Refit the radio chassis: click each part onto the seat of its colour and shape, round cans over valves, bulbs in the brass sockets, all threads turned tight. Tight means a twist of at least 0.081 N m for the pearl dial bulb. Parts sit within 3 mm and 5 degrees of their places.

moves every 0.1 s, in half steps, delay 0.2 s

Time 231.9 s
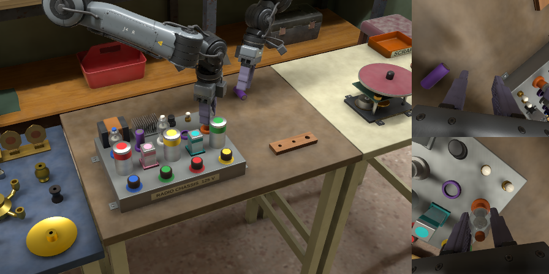C540 R503697507500600499535501594033e422611502 L530702554485595471455468417041e600588589

L505520541524552477500
L505518532522548483500
L502516524518542487500
L504514514510534494500
L501510509506522499500
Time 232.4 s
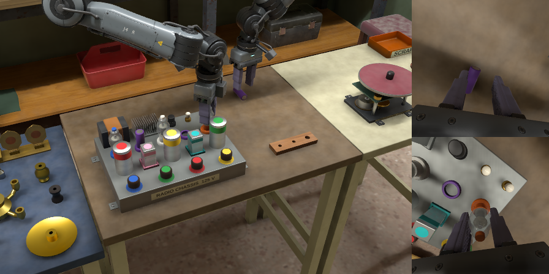C540 R503697507500600499535501594033e422611502 L531707564498600496416496446041e598593581

L504504502502510499500
hold
hold
hold
hold
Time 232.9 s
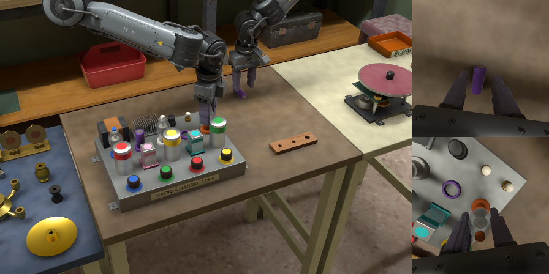C540 R503697507500600499535501594033e422611502 L531709565500600500409500458041e597593579

hold
L503498501
hold
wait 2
R501520502 L500500504502484499500
R501526502 L499502510502468499500
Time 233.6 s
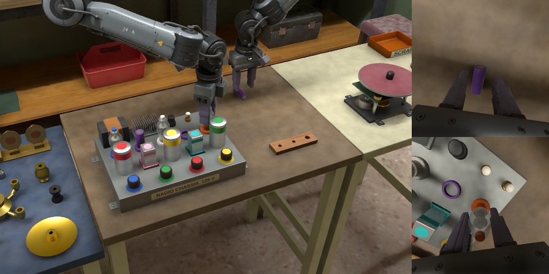C540 R503697507500600499535501594033e422611502 L531709565500600500409500458041e597593579

R501528502 L499502514500454500500
L498502513500444500500
R501522502 L498502513500438500500
R501514502 L499502510500436500500
R501506502 L500502512500438500500
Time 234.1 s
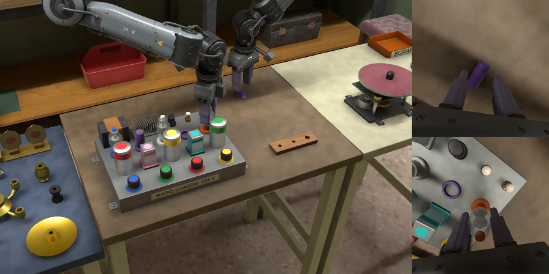C540 R503697507500600499535501594033e422611502 L530710568500600500438500422041e594594587

R501498502 L498504508499438498500
R501496502 L498504508500438500500
L494504506500438500500
L497504506500438500500
L497504506500436500500
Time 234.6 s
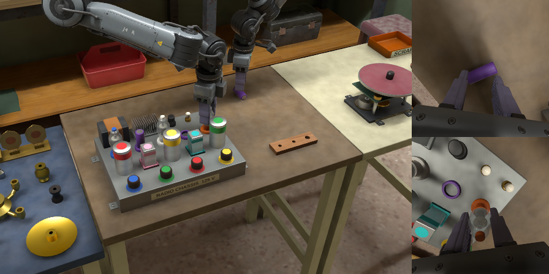C540 R503697507500600499535501594033e421611502 L529711570500600500494500400041e590594597

L500504507500436500500
L496504505500438500500
L498506504500438500500
L498506504500438500500
L499504505500438500500e479500524
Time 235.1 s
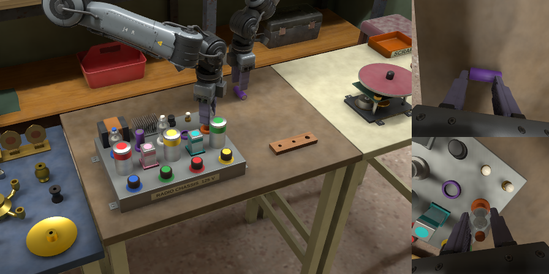C540 R503697507500600499535501594033e421611502 L529712572500600500553501415041e584594606

L498504504499438498500
L498506504499438498500
L496506505500436500500
L500504504500436500500
L498504504500438500500
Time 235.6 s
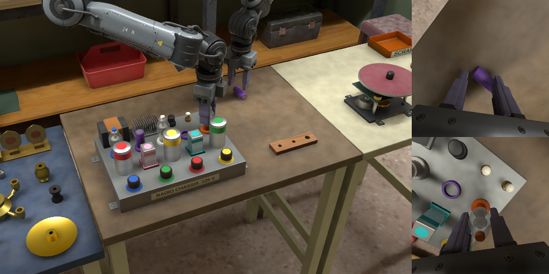C540 R503697507500600499535501594033e421611502 L528713573500600500592500461041e577594613

L498506504500438500500
L498506501500438500500
L501506502500442500500
L499504503500448500500
L499504503500458500500e476498511
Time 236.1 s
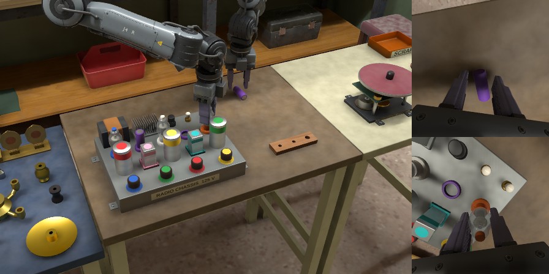C540 R503697507500600499535501594033e421611502 L528714574500600500598500520041e567593621

L500506500500468500500
L501518497500482500500
L498528501500494500460
L500520500
hold
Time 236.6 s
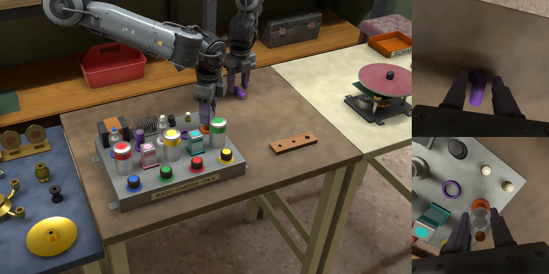C540 R503697507500600499535501594033e421611502 L528718574500600500590500544041e561594621

hold
hold
hold
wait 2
R501496502502500499513 L501472495
L501446486498502501500
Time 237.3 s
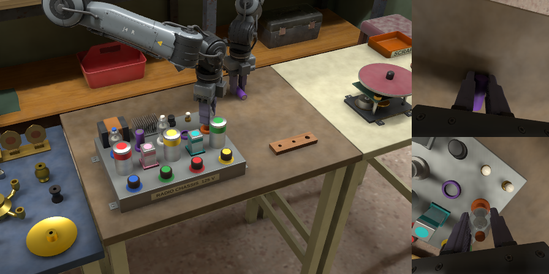C540 R503697507500600499535501594033e421611502 L528719574500600500590500544021e561594621

L501442469492510502500
L501448451483520507500
L500452433470528513500
L501456421460532514500
L498460416452534514500
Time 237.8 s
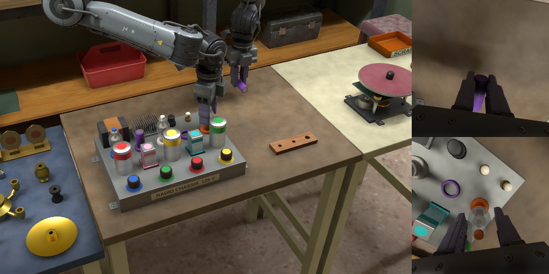C540 R503696507500600500535500594046e421611502 L528706565495599491594508534021e570589624

R497500499 L497464414450534513500
R497488499 L498466413447532512500
R500474500 L499466415445528509500e531502478
R503464501 L497468419444526507500
R503456501500500500495 L497470419441524506500
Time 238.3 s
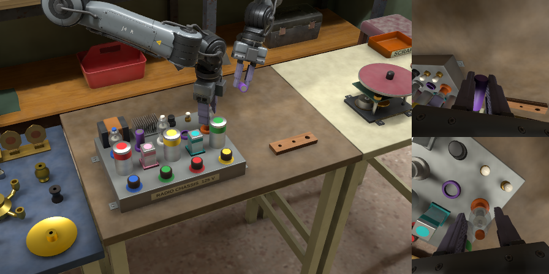C540 R502694507500600500535500594046e420611504 L527695541475584452597526494021e581587620

R507448500 L498470420440522505500
R514444504500504500500 L498470420441518502500
R528446505500508500500 L497472423440514500500
R537454504501510502500 L496472429438512501500
R548468502501510502500 L497474435444508503500
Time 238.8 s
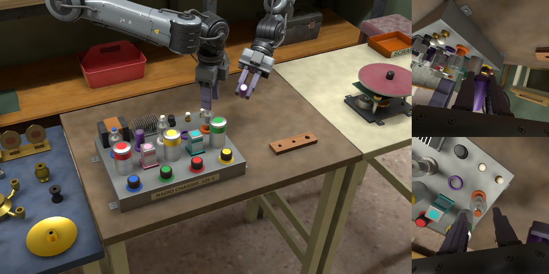C540 R505681508501600500537499593041e423613518 L527687519459546421591516462021e579594611

R554480501498510501500 L497478446452504505500
R552492498498508501500 L493484460462502510500
R546498496500506500500 L494488473474500511500
R541502490 L496494486485500506500
R532504488 L500498496497500502500
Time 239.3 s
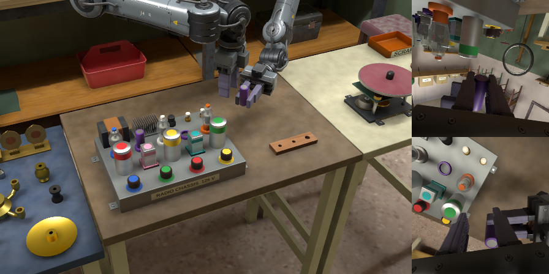C540 R518674508500600500545500589041e436613520 L525681504454504411589500454021e570604598

R526504489
R520504491500500500460
R510502494500502500460
R503500498499502498460
hold
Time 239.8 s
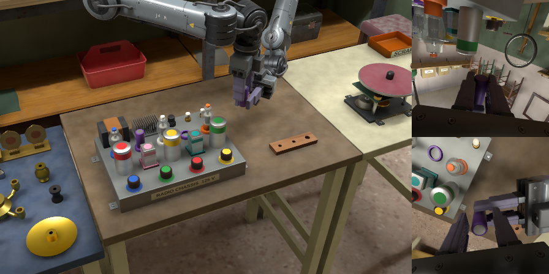C540 R526675505500600500546500589041e442613517 L525681503454500411589500454021e569605597

R499500498500498500473
R501498502
hold
hold
hold
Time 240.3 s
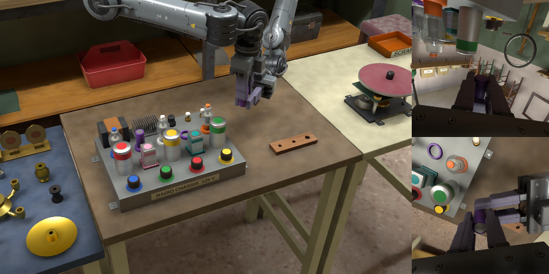C540 R526675505500600500546500589022e442613516 L525681503454500411589500454021e569605598

hold
hold
L499500498500500500515
hold
hold
R501500502 L499500498500502500500
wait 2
R487498494 L506502510502500499500
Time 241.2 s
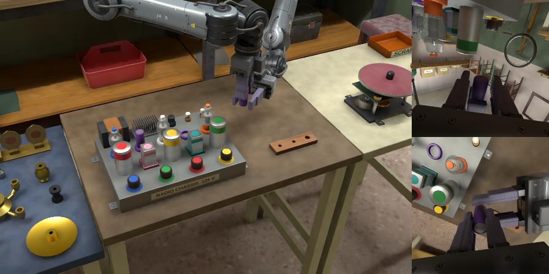C540 R526675505500600500545500589022e442613516 L525681503454500411589500454036e569605597

R468496484500498500500 L515502526507500496500
R443494482500494500500 L521504536518500492500
R418492485500492500500e442502536 L527508540533500485500
R400496491500492500500 L532508539549498481500
R394504492501492502500 L539506540559496478500
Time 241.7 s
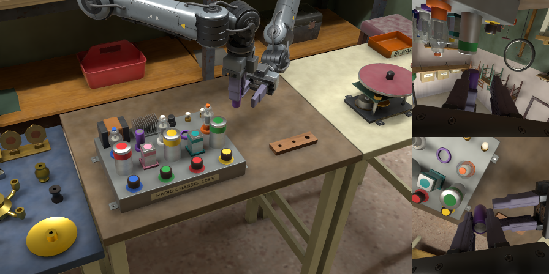C540 R517674502501600500543499590022e432614522 L529681509454512412589501454036e577599605

R398522495501492502500 L540506541561496478500
R410546496498492501500 L542508540563496477500
R436564498498492501500 L543508538563494477500
R470576496 L544506539562492476500
R493574500 L546506543562490476500e535482477
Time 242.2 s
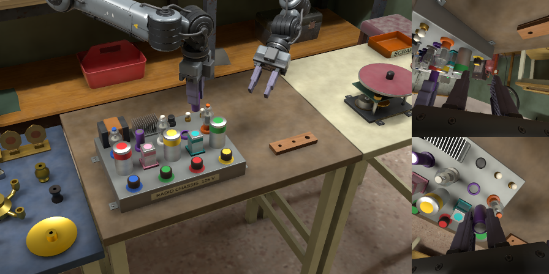C540 R490681501500600500535500594022e408610515 L540683520465566434591507459036e594583612

R497558499 L546506540562490476500
R499538498 L542508536559490475500
R499516498 L535510533555490475500
L528512525544492479500
L521516516530492485500
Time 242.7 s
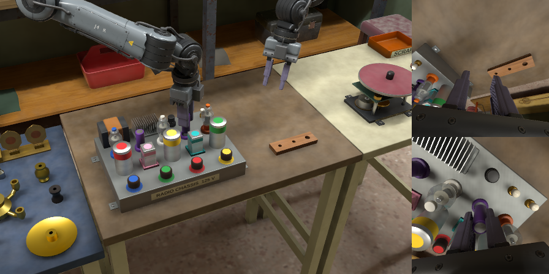C540 R488696500500600500534500594022e407608502 L551685531489597480596505472036e598584604

L512514509519494489500
L503508505
hold
L500502500503500501500
hold
